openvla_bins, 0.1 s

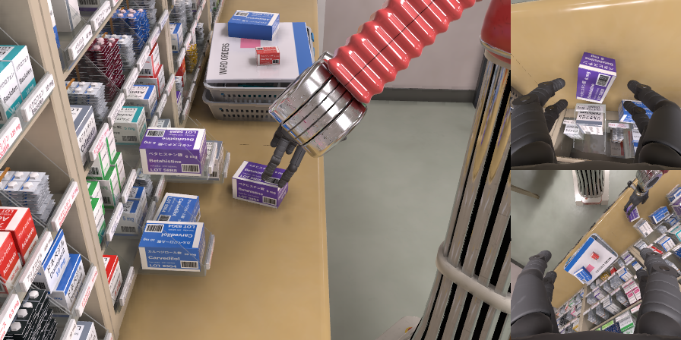R 156 -614 1141, 1 81 58, -76 39 -53, 126, tips 18 -74 147, 18 74 147, -18 74 147, -18 -74 147. L 49 -18 1238, -39 65 65, -19 64 -75, 92, tips 18 54 146, 18 -54 147, -18 -54 147, -18 54 147. Camera 806, -1 -81 -58

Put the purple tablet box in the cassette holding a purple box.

128 128 128 128 128 128 255 128 128 128 128 128 128 128 128 128 128 128 128 131 129 127 125 133 136 186 128 128 128 128 128 128 128 128 128 128 128 128
